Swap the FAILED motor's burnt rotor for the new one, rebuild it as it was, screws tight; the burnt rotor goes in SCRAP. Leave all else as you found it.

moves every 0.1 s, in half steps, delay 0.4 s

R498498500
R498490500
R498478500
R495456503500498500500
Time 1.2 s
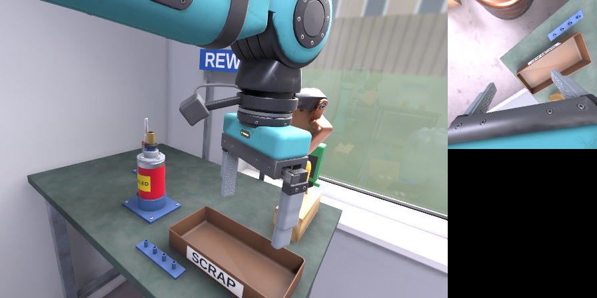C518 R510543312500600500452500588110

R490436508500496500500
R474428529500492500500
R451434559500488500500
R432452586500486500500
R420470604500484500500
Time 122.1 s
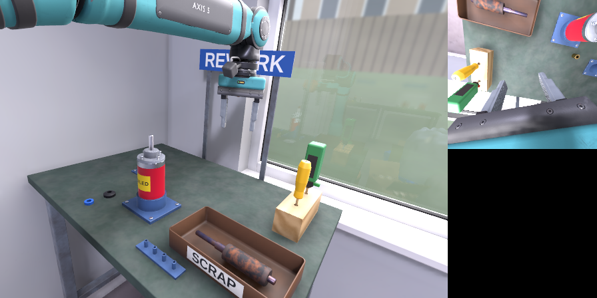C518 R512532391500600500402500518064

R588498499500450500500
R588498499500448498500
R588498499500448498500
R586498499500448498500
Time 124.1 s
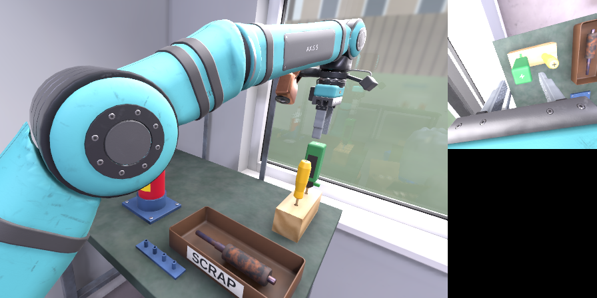C518 R567532393501600500439501421064

R498532498500498500500
R498566498
R498592498500496500500
R496602497
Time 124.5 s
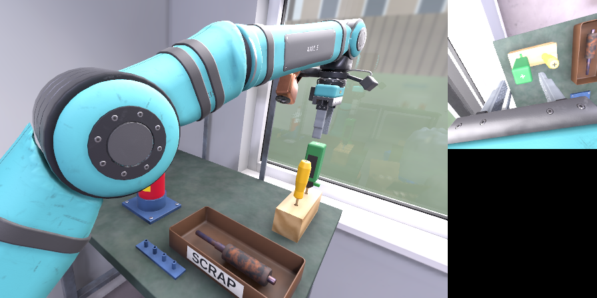C518 R567532393501600500439500421064

R498596498
R498574498
R498550498502500500500
R499528496
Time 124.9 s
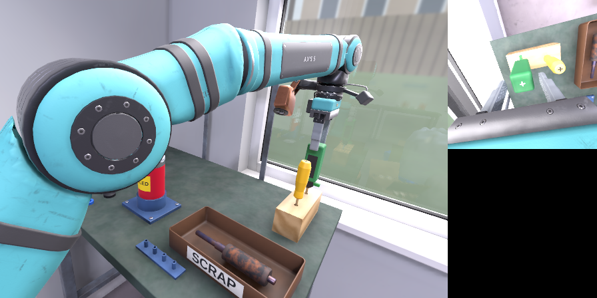C518 R567542393501600500440500420064

hold
hold
hold
hold
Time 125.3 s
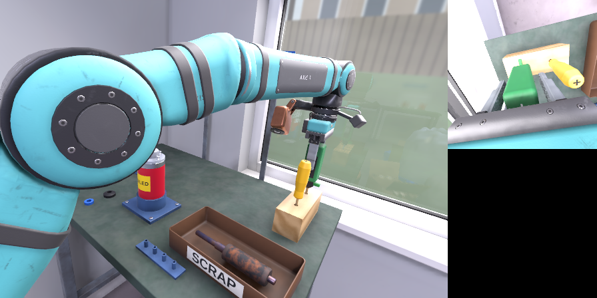C518 R567555393500600500441500420064

R498498498500500500460
R498498498500500500460
R498496498500500500460
R498496498500500500460
R498496498500500500490
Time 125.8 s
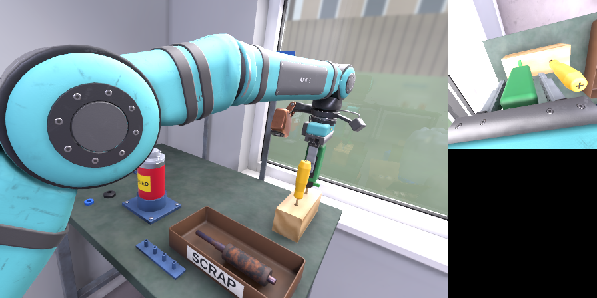C518 R567556393500600500441500420064

R498496498500500500490
R498488498500500500490
R500474498
R500444498
R498410498
R496390497
R493392496
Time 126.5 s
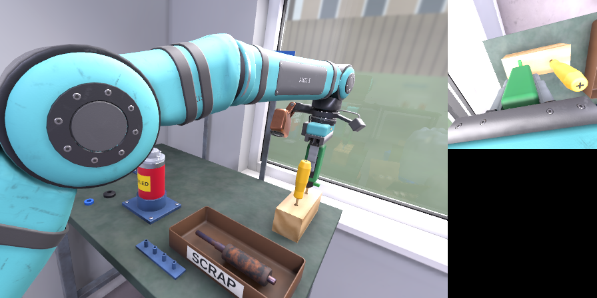C518 R567556393500600500441500420042

R472414498
R436442501
R399464506
R370478506
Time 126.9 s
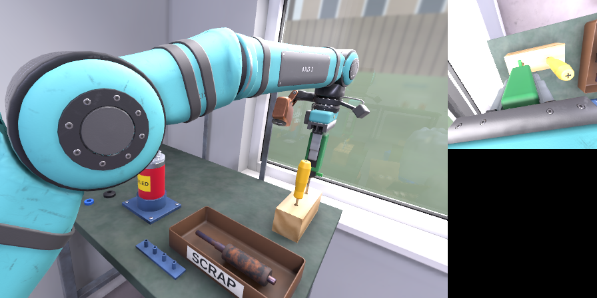C518 R567545393500600500441500420042

R355488509
R349494508
R347498510
R345498509
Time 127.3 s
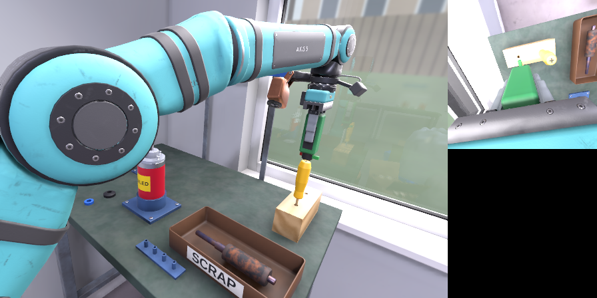C518 R560535393500600500441500420042

R345498509
R345496509
R347496510
R347496508
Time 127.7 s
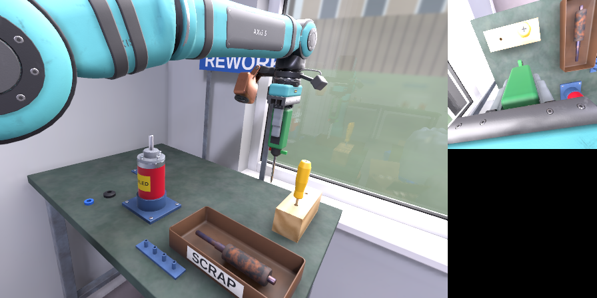C518 R537534395501600500441501420042

R347498508
R345498507
R345498509
R345498509
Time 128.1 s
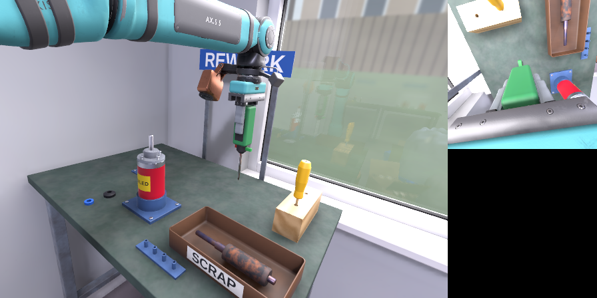C518 R513535397501600500441501420042

R347496510
R347496510
R347496510
R347498510
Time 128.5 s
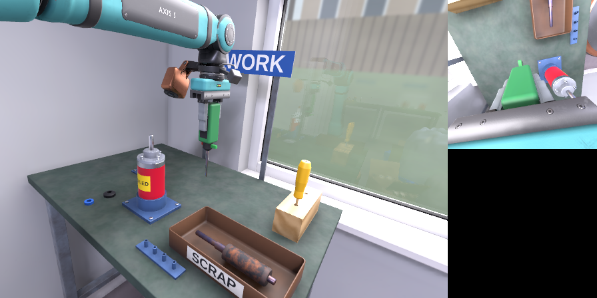C518 R489535399501600500441501420042

R351504509500498502500
R360516506
R389532502
R432552494
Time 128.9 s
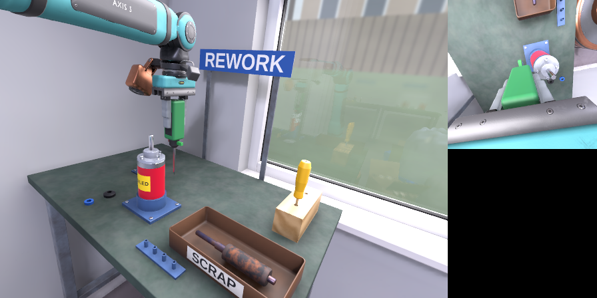C518 R465536400501600500441501420042

R474556489
R503544484
R516524483
R520508482
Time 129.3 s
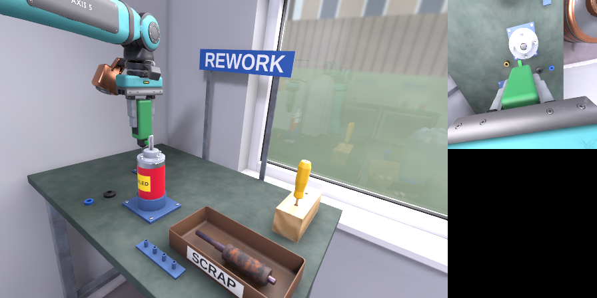C518 R443538402501600500441500419042

R517498485
R513496488
hold
hold
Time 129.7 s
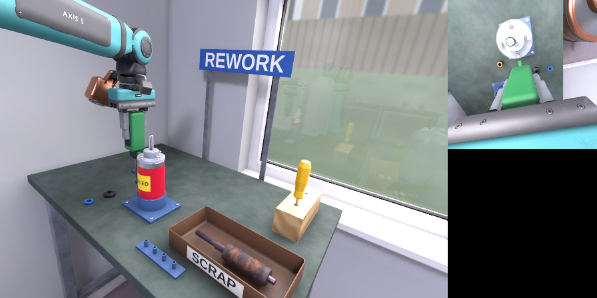C518 R440546400500600500441500419042

hold
hold
R491492502
R487486505
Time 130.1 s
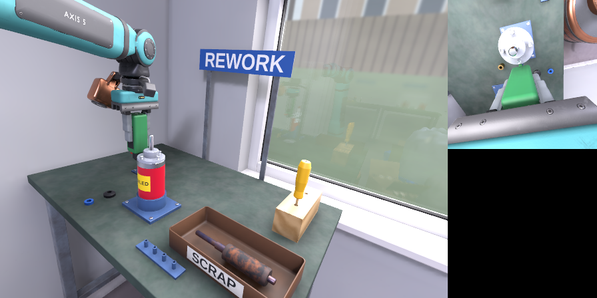C518 R443547398500600500441500419042

R484464507
R489436506
R498404500
R508380491
R520368482
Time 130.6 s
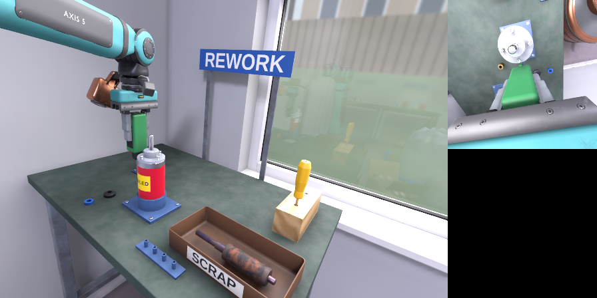C518 R442546399500600500441500419042

R532366474
R537376469
R537392469
R528428475
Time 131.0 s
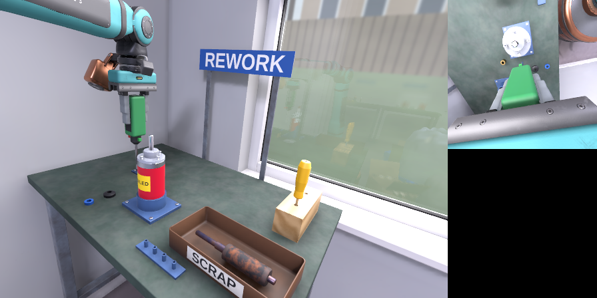C518 R442532399500600500441500419042

R518466481
R508500489
R503518495
R501518496
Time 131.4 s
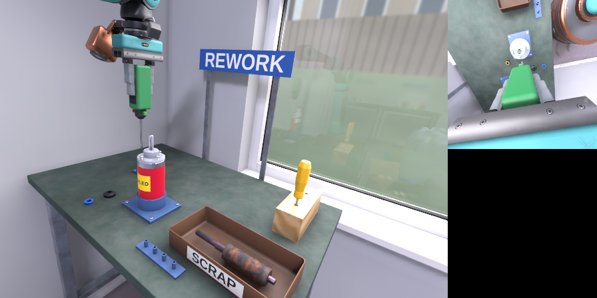C518 R447514395500600500441500419042

hold
hold
hold
hold
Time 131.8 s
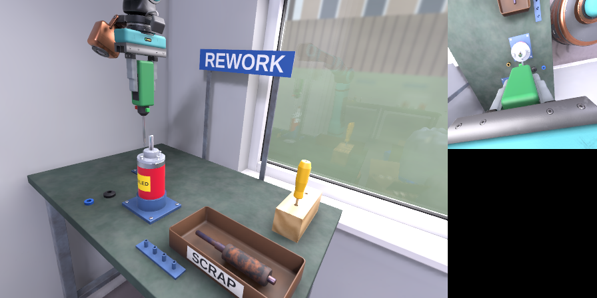C518 R449514394500600500441500419042

R498498498
R498502498
R498506498
R500508498
R501510496
R501512496
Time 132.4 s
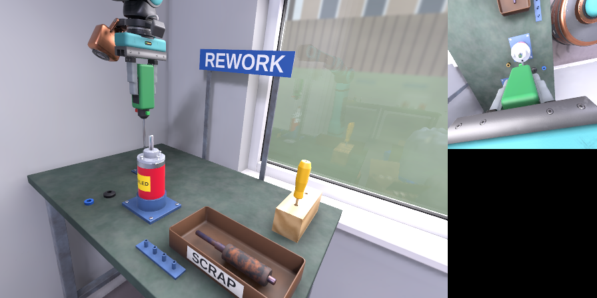C518 R449515394500600500441500419042

R498512498
hold
hold
R500512500
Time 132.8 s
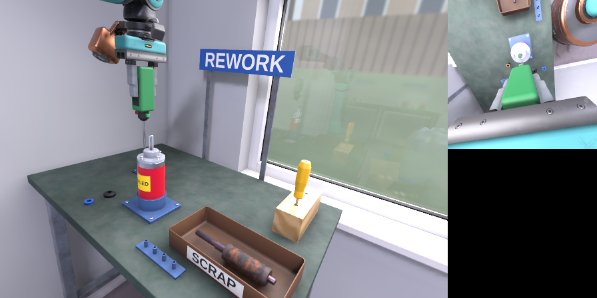C518 R449516394500600500441500419042

hold
hold
hold
hold
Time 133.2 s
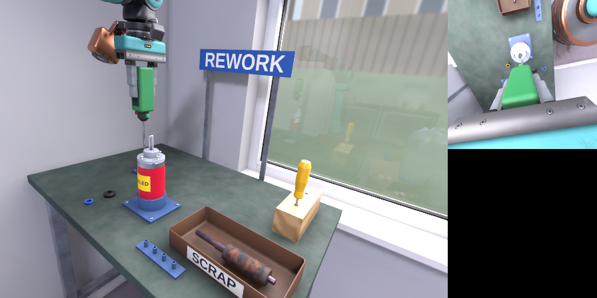C518 R449516394500600500441500419042

hold
hold
hold
R500512498
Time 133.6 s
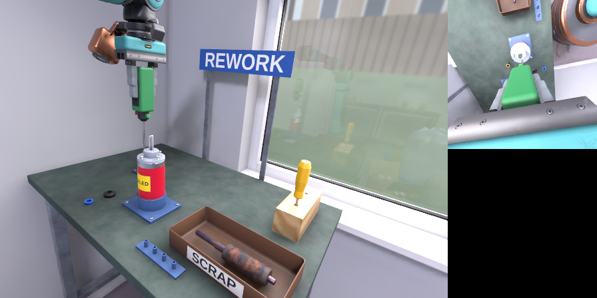C518 R449517394500600500441500419042

hold
hold
hold
hold
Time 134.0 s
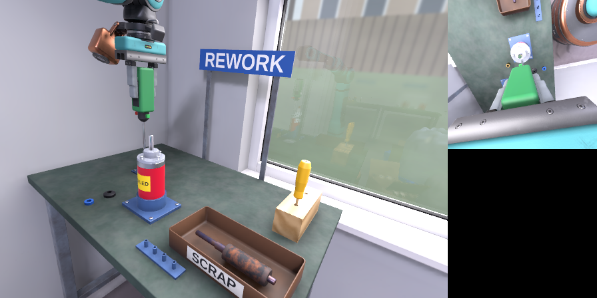C518 R449517394500600500441500419042

hold
R498512498
hold
hold
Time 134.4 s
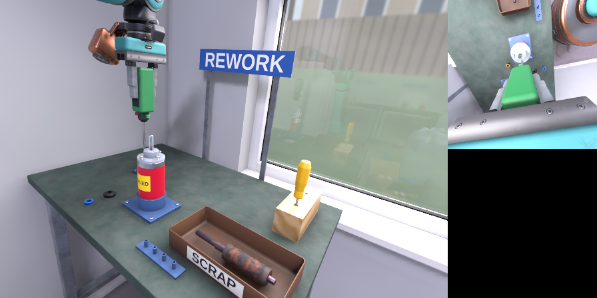C518 R449517394500600500441500419042

R500512498
hold
hold
hold
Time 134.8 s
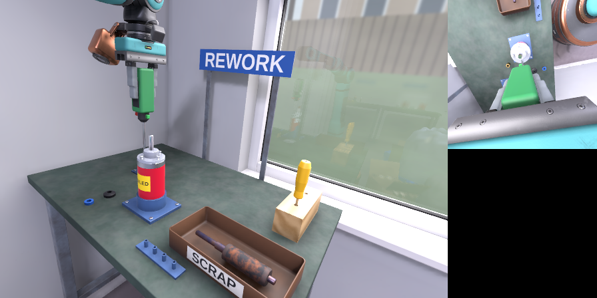C518 R449517394500600500441500419042

hold
hold
R498510498
hold
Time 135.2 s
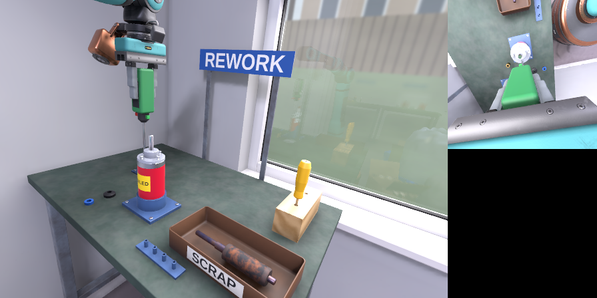C518 R449517394500600500441500419042

R500510498500502500500
hold
hold
hold
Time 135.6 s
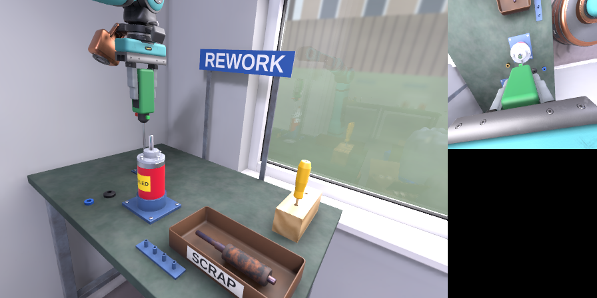C518 R449518394500600500442500419042

hold
hold
R498494498
R502476498
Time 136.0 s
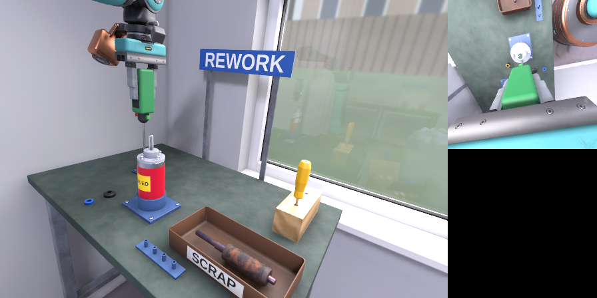C518 R449518394500600500442500418042

R514462503
R529450506
R553448501
R569452490
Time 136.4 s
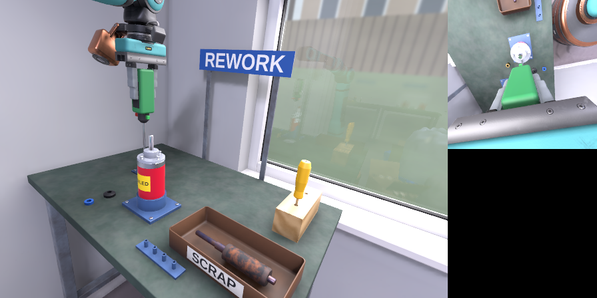C518 R449518394500600500442500419042

R559486463
R539502439
R515510436
R502518449
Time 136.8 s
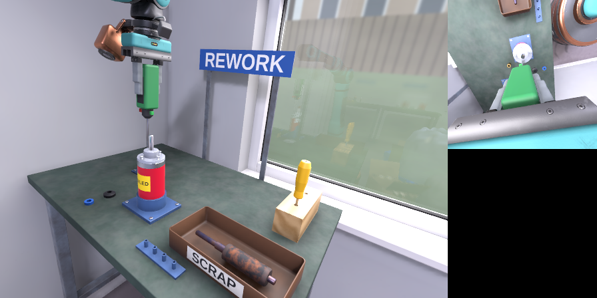C518 R453513395499600499441499419042

R499524475
R500524492
R499520496
R499516496
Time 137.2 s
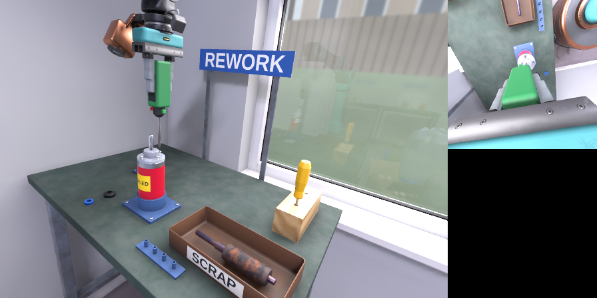C518 R460512388500600500441500419042

R498512498
hold
R500510500
hold
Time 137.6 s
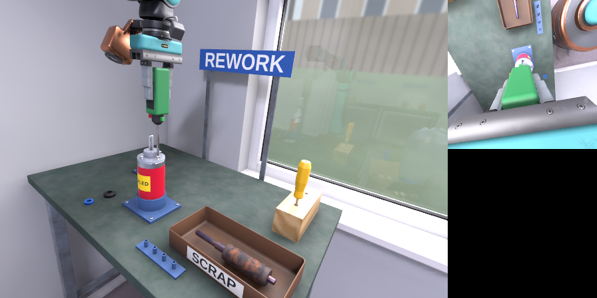C518 R460516385500600500441500419042

hold
hold
hold
R498512498
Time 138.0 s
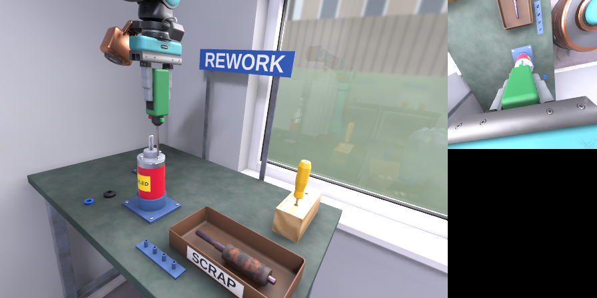C518 R460517385500600500441500419042

hold
hold
hold
R500512500
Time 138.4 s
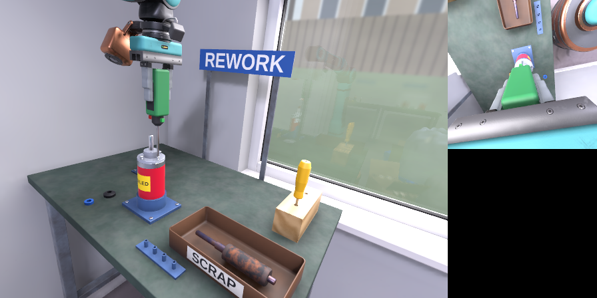C518 R460517385500600500441500419042

hold
hold
hold
R498512498
